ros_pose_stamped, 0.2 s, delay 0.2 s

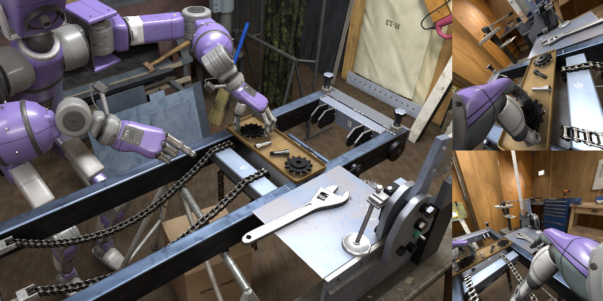R 590 6 951, -3 62 -78, 96 22 15, 72, tips 15 -12 123, 15 106 124, 7 44 75, -10 40 66. L 571 335 820, 0 0 -100, -92 -39 0, 69, tips 15 -5 125, 24 -89 125, 6 -89 125, -10 -40 66. Base. Camera 1203 -507 1555, -52 60 -61, 76 65 -1
right_pose: {position: {x: 0.5898, y: 0.0057, z: 0.9513}, orientation: {x: -0.569, y: -0.754, z: -0.254, w: 0.209}}
right_gripper: {position: 0.0720}
right_thumb: {thumb_x: 0.0151, thumb_y: -0.0123, thumb_z: 0.1230}
right_index: {index_x: 0.0154, index_y: 0.1055, index_z: 0.1238}
right_middle: {middle_x: 0.0065, middle_y: 0.0439, middle_z: 0.0748}
right_ring: {ring_x: -0.0100, ring_y: 0.0403, ring_z: 0.0665}
left_pose: {position: {x: 0.5710, y: 0.3353, z: 0.8197}, orientation: {x: -0.834, y: 0.552, z: 0.000, w: 0.001}}
left_gripper: {position: 0.0690}
left_thumb: {thumb_x: 0.0151, thumb_y: -0.0048, thumb_z: 0.1247}
left_index: {index_x: 0.0239, index_y: -0.0886, index_z: 0.1254}
left_middle: {middle_x: 0.0063, middle_y: -0.0889, middle_z: 0.1253}
left_ring: {ring_x: -0.0101, ring_y: -0.0402, ring_z: 0.0662}
base: {forward: 0.0000, left: 0.0000, turn_left: 0.000}

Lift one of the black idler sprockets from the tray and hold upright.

right_thumb: {thumb_x: 0.0149, thumb_y: -0.0120, thumb_z: 0.1231}
right_index: {index_x: 0.0154, index_y: 0.1056, index_z: 0.1239}
right_middle: {middle_x: 0.0065, middle_y: 0.0438, middle_z: 0.0749}
right_ring: {ring_x: -0.0100, ring_y: 0.0402, ring_z: 0.0669}
left_pose: {position: {x: 0.5710, y: 0.3353, z: 0.8193}, orientation: {x: -0.834, y: 0.552, z: -0.001, w: 0.001}}
left_gripper: {position: 0.0617}
left_thumb: {thumb_x: 0.0151, thumb_y: -0.0088, thumb_z: 0.1247}
left_index: {index_x: 0.0239, index_y: -0.0836, index_z: 0.1253}
left_middle: {middle_x: 0.0063, middle_y: -0.0843, middle_z: 0.1253}
left_ring: {ring_x: -0.0100, ring_y: -0.0402, ring_z: 0.0657}
base: {forward: 0.0002, left: 0.0000, turn_left: 0.000}
